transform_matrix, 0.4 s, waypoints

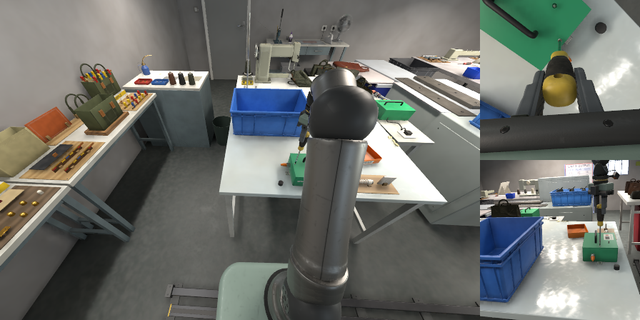R 588 -123 257, -1 -1 -100, -67 74 0, 31. Base. Camera 13 152 704, 69 2 -72, 2 -100 0
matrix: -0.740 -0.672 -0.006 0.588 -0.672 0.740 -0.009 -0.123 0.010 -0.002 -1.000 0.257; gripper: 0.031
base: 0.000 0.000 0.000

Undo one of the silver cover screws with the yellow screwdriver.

matrix: -0.188 -0.982 -0.007 0.587 -0.982 0.188 -0.004 -0.122 0.005 0.006 -1.000 0.253; gripper: 0.022
